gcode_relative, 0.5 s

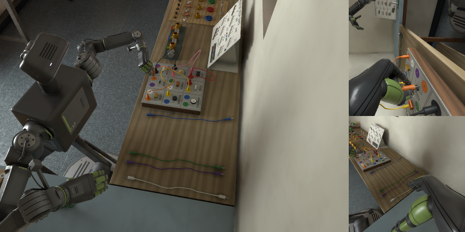R 321 -278 378, -31 38 -87, 77 64 1, 96, tips 15 -12 123, 21 106 124, 4 106 125, -13 107 122, -28 104 102. L 224 515 87, 71 -5 -70, 0 100 -7, 2, tips 14 -34 124, 16 -57 126, 7 -45 63, -10 -42 57, -22 -42 51. Base. Camera 698 -531 1247, -18 56 -81, 94 33 2

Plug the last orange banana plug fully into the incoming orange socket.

T1 G91 G1 X0.1 Y-0.3 Z-0.1
T2 G91 G1 X0.3 Y1.1 Z-4.6 A-1.7 B-1.9 C0.0 S0.0
T2 M100 (thumb) 1.0 0.7 0.6
